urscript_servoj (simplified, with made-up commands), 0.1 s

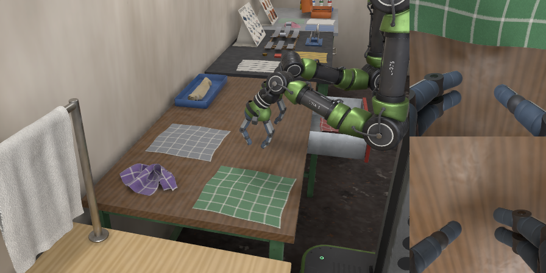R joints -23 -13 121 -19 -73 -151, 416 -121 937, 0 0 -100, -99 10 0, 34, tips 0 -26 146, 12 25 147, -12 25 147. L joints -23 -10 119 -13 -70 -161, 435 92 938, 0 0 -100, 100 -6 0, 34, tips 0 26 145, 12 -25 147, -12 -25 147. Torso joints 724. Base. Camera 248 1332 1585, 26 -86 -45, -96 -28 -3
right: servoj([-0.4021, -0.2320, 2.1171, -0.3324, -1.2694, -2.6402])
right: rq_move(186)
right: set_thumb([0.000, -0.026, 0.146])
right: set_index([0.012, 0.025, 0.147])
right: set_middle([-0.012, 0.025, 0.147])
left: servoj([-0.3949, -0.1806, 2.0707, -0.2205, -1.2266, -2.8074])
left: rq_move(187)
left: set_thumb([0.000, 0.026, 0.145])
left: set_index([0.012, -0.025, 0.147])
left: set_middle([-0.012, -0.025, 0.147])
set_torso([0.724])
set_base([0.000, 0.000, 0.0000])

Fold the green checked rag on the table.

right: servoj([-0.4162, -0.2274, 2.1146, -0.3438, -1.2767, -2.6298])
right: set_thumb([0.000, -0.027, 0.146])
right: set_index([0.012, 0.024, 0.147])
left: servoj([-0.3821, -0.1859, 2.0743, -0.2093, -1.2210, -2.8178])
left: set_thumb([0.000, 0.027, 0.145])
set_base([0.000, 0.036, -0.0008])
